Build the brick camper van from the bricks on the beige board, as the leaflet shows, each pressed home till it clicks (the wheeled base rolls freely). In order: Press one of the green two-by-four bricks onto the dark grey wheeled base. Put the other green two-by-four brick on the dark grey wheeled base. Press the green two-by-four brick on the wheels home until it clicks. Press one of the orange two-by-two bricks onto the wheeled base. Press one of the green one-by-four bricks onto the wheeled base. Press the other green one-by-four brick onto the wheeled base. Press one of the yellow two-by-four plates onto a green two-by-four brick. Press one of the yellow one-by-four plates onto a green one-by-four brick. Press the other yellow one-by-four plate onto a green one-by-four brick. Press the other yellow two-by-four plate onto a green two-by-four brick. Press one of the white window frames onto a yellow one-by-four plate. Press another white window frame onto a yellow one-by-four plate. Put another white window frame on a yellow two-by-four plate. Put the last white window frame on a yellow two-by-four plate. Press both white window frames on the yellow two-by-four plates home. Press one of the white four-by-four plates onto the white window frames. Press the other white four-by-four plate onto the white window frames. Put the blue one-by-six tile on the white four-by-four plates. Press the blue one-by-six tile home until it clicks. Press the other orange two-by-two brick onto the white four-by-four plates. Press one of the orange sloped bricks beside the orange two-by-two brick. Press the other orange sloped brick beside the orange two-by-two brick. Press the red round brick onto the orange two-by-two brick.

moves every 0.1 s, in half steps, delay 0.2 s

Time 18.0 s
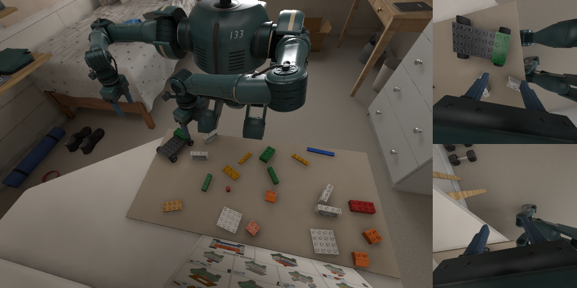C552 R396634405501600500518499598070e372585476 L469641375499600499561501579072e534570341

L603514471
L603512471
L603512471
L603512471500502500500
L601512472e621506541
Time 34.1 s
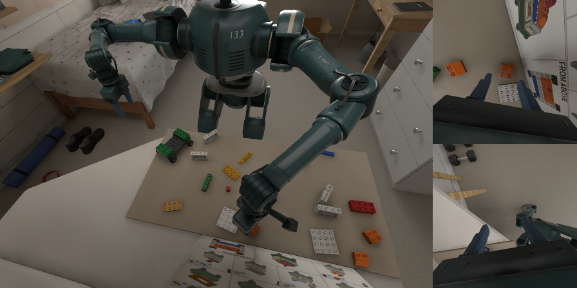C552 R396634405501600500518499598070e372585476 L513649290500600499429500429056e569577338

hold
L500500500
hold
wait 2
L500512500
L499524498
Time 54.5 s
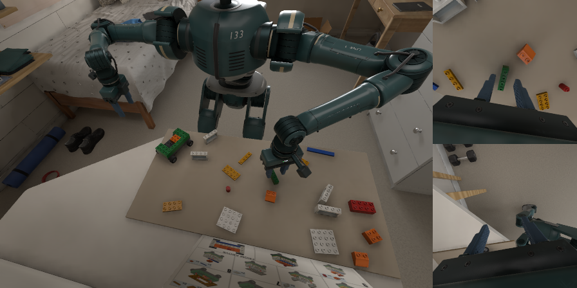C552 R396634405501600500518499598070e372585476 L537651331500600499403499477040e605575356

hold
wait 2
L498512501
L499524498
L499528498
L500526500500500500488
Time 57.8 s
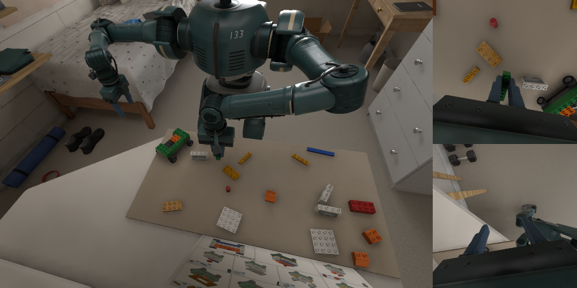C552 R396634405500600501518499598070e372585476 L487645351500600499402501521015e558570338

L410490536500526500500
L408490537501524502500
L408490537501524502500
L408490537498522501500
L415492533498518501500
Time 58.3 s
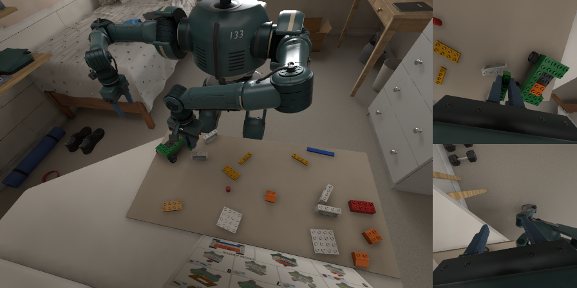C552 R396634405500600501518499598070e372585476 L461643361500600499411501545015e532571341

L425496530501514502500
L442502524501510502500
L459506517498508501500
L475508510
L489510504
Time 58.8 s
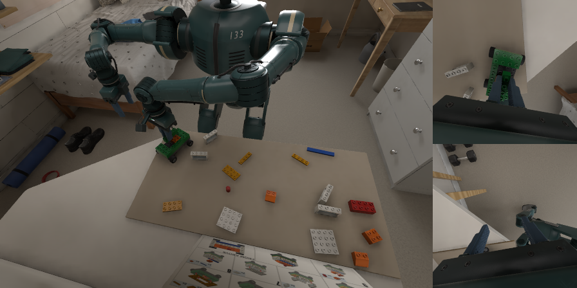C552 R396634405500600501518499598070e372585476 L440641370500600500419500559015e511574350

hold
hold
hold
hold
hold
hold
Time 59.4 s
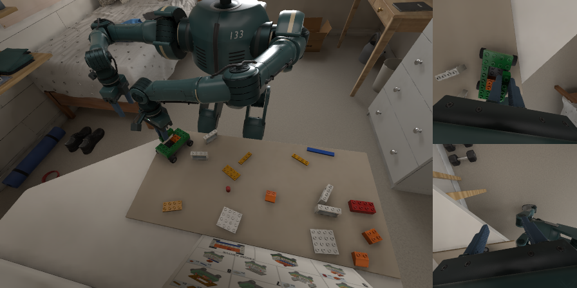C552 R396634405501600501518499598070e372585476 L436643371500600499420501560015e508575353

hold
L498506501494500506500
L498512501489500509500
L498512501492500507500
L498508501
L501506502
hold
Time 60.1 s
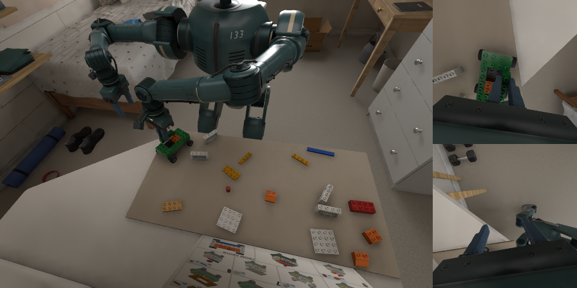C552 R396634405501600500518499598070e372585476 L436645371495600493420500560015e509574352

L504502502502500499500
L504502502503500498500
L501504502503500498500
L500506500503500498500
L500506500502500496500
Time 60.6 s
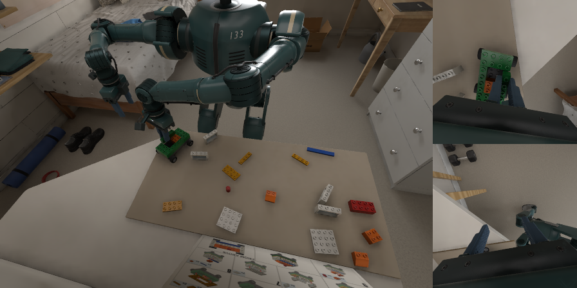C552 R396634405501600501518499598070e372585476 L437646372496600495420500560015e509575352

L500506500
L500504500502500499500
hold
hold
hold
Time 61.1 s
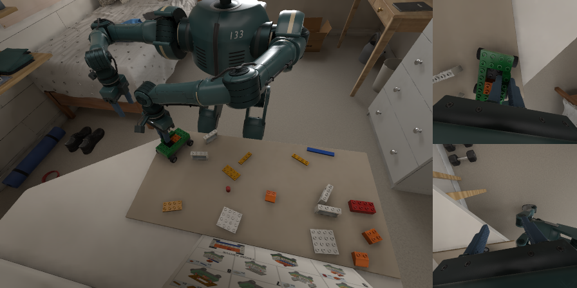C552 R396634405501600501518499598070e372585476 L437647372498600497420500560015e508576352

L499506498
L501512497502500499500
L500512500
L500510500498500501500
L500512500
L500512500
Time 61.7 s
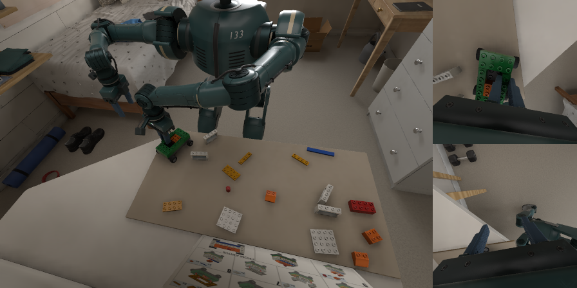C552 R396634405501600501518499598070e372585476 L437649371498600498420500560015e508578352

L500516500
L500520500
L500518500502500499500
L501516502505500497500
hold
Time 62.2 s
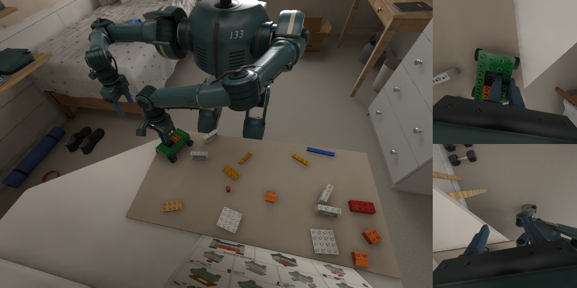C552 R396634405500600500518499598070e372585476 L437651371498600497420500560015e508578352

hold
L501510502
L501504502
L501502502
hold
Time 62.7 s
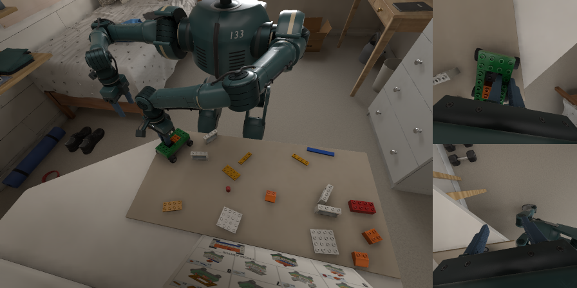C552 R396634405500600500518499598070e372585476 L437651371499600498420500560015e508579352

hold
L501502502502500499510
hold
hold
hold
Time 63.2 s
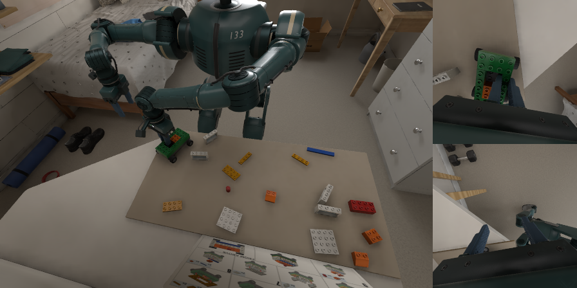C552 R396634405501600500518499598070e372585476 L437651371499600499420500560018e508579352

L500498500
L500488500
L501474497
L509458495
L522452490500502500540
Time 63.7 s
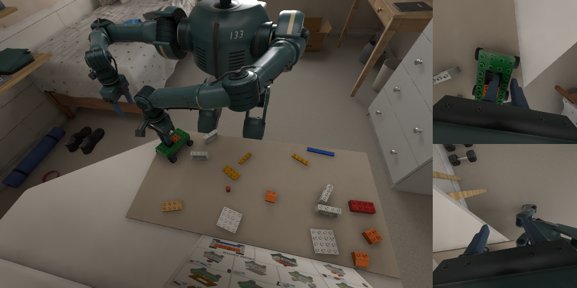C552 R396634405501600500518499598070e372585476 L437649371499600500420500560025e508579352

L548466475500504500540
L575488462500504500540
L589504454500504500540
L590512453499504498540
L589516454499506498536
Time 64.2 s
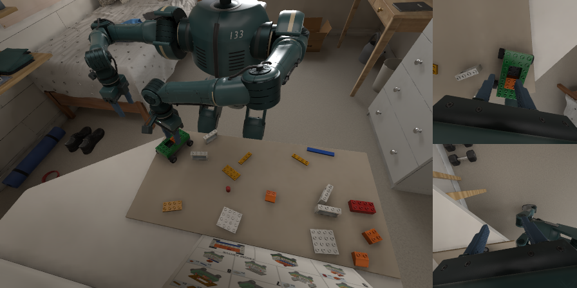C552 R396634405501600500518499598070e372585476 L449641365499600499422499562048e519573346

L588514456502506499500
L590514455502506499500
L590516455499506498500e586496490
L587516455499506498500
L585514456500506500500
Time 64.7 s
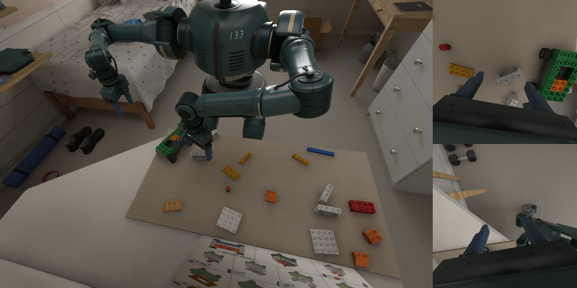C552 R396634405501600500518499598070e372585476 L474645352499600500425499566088e544573338

L580514459500506500500
L570516465
L552516475501502497500
L537516481
L521514488
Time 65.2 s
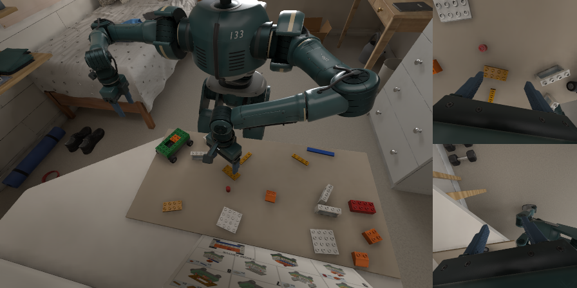C552 R396634405501600500518499598070e372585476 L496649341499600499428500570088e567574338

L509512495
hold
L500502500
hold
hold
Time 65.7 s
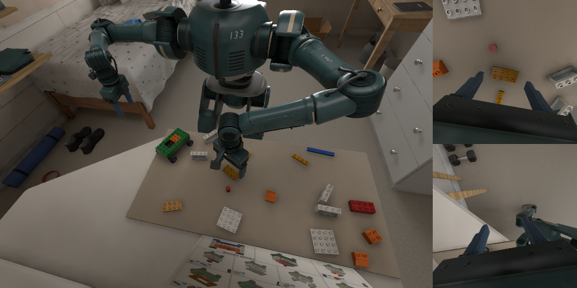C552 R396634405501600500518499598070e372585476 L500652339500600499429500570088e572576339

L500514500
L500526500
L500532500
L500530500498500501488
L500522500
L500512500
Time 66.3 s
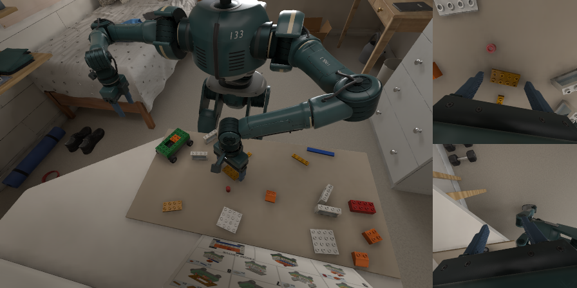C552 R396634405501600501518499598070e372585476 L500658339500600499429500570088e571578339

L500506500
hold
hold
L500500500500500500460
L500500500500500500460
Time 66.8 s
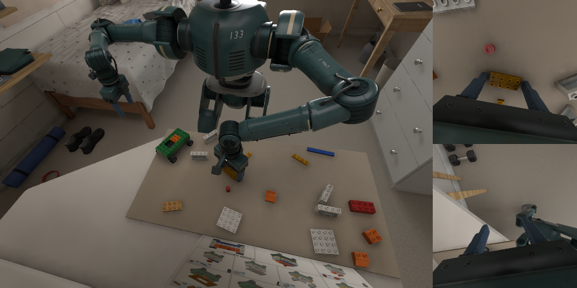C552 R396634405501600501518499598070e372585476 L500660339500600499429501570076e571580339

L500500500500500500460
L500500500500500500460
L500500500500500500490
L500500500500500500490
L500500500500500500490
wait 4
L498488501
L495472503e496480500
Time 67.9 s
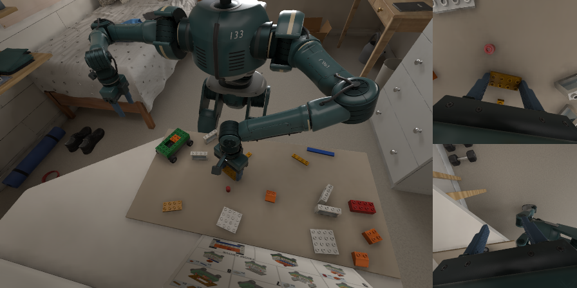C552 R396634405501600501518499598070e372585476 L500660339500600499429501570063e571580339

L485458511e493472500
L474452522e478470499
L454452540502496499500e456474495
L434456554500494500500
L425468562500494500500
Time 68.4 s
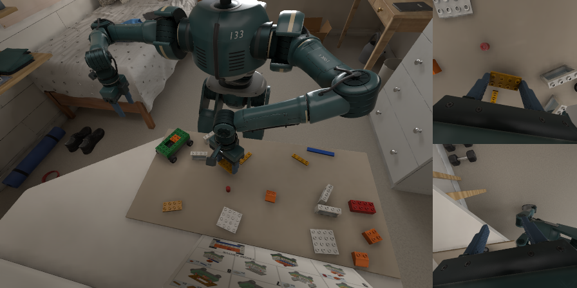C552 R396634405501600501518499598070e372585476 L495651342499600499428501570063e568575338

L422480565500494500500
L421488566500494500500
L421490566500492500500
L421492566501492502500
L421492564501494502500
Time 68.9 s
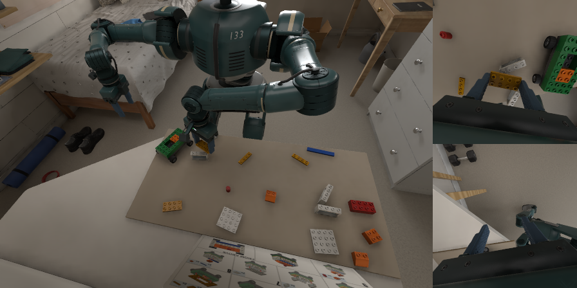C552 R396634405500600501518499598070e372585476 L476644358500600499425501566063e546571338

L428494560501494502500
L436498553
L450502541500498500500
L466506529500498500500
L481510515
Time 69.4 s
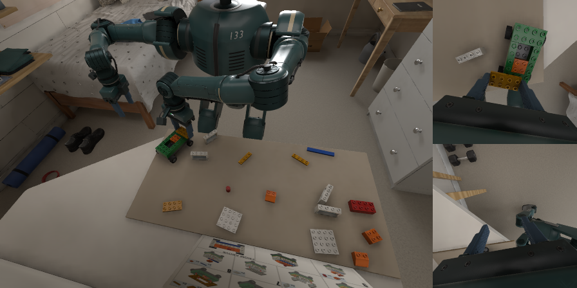C552 R396634405500600501518499598070e372585476 L454642377500600499421500561063e523572344

L491510508
L497506502
hold
hold
hold
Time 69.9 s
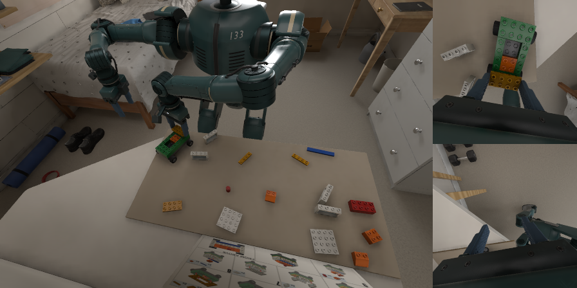C552 R396634405501600501518499598070e372585476 L450644380500600499420500560063e516573347

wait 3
L500504500
L500510500500498500500
L500512500
L498510501
L498512501
L500514500
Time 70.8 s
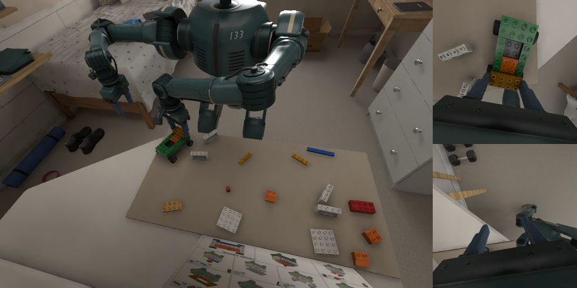C552 R396634405501600501518499598070e372585476 L451646380500600499420500560063e516574347

L501522502
L501528502
hold
hold
L501512502
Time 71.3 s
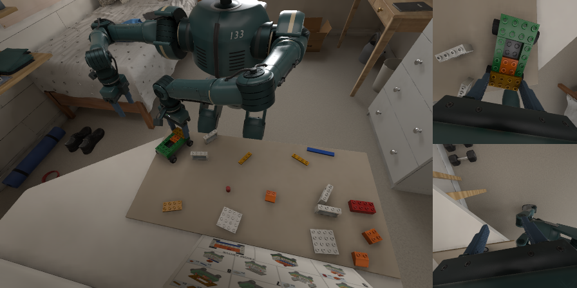C552 R396634405500600500518500598070e372585476 L450648380499600498420500560063e516575347

L501504502
L501502502
hold
hold
hold
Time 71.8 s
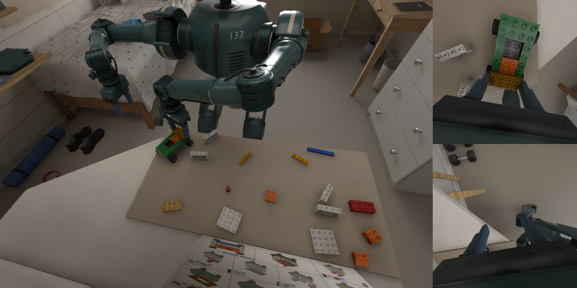C552 R396634405501600501518499598070e372585476 L450648380499600499420500560063e516575347

L500500500500500500510
L500500500500500500509
hold
hold
hold
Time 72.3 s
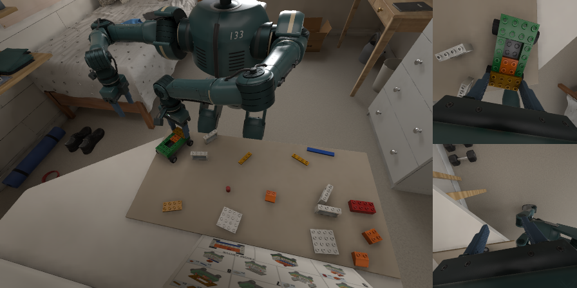C552 R396634405501600500518499598070e372585476 L451648380499600498420500560063e516575347

hold
hold
L500488500
L503476498
L524474489500502500500
L550480478500504500468
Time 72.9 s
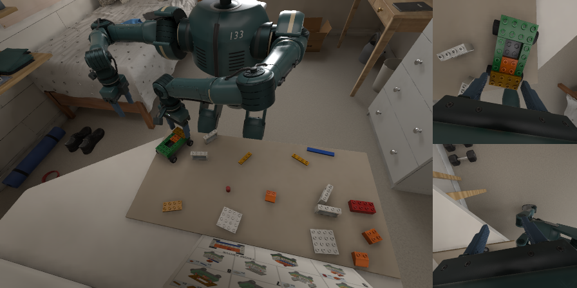C552 R396634405501600501518499598070e372585476 L451646380499600498420500560072e516574347

L575490466500504500500
L592500459500504500500e590488469
L597506456502506499500e600490473
L597508456502508499500e604494480
L599508455499508498500
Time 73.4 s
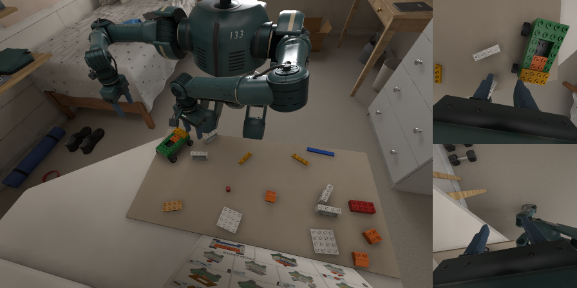C552 R396634405501600500518499598070e372585476 L469643371499600499422500562045e532570341

L600508457499508498500
L598508458500508500500
L595510457502508499500
L585514460501506497500
L573518467499504498500e576504521
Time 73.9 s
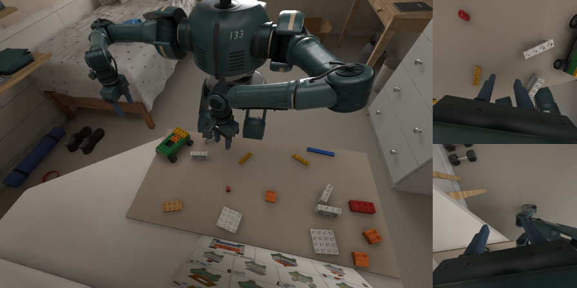C552 R396634405501600500518499598070e372585476 L496645359499600499427500568040e563570338

L553524476
L535526485
L517524493
L505516497
hold
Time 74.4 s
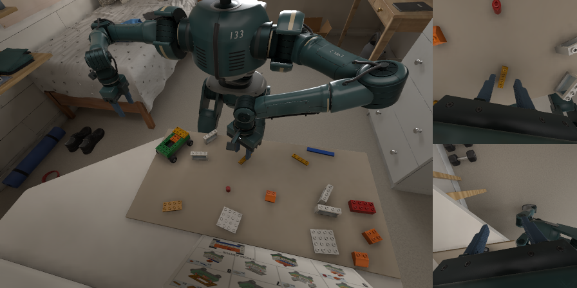C552 R396634405501600500518499598070e372585476 L511651352499600499429500570040e582573343

hold
hold
L500514500
L500526500
L499532498
L497530499500500500488
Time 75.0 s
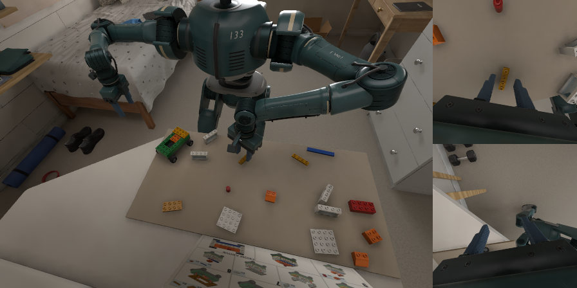C552 R396634405501600500518499598070e372585476 L512653352500600499429501570040e583575343

L500524500
L500514500
hold
hold
L500500500500500500472
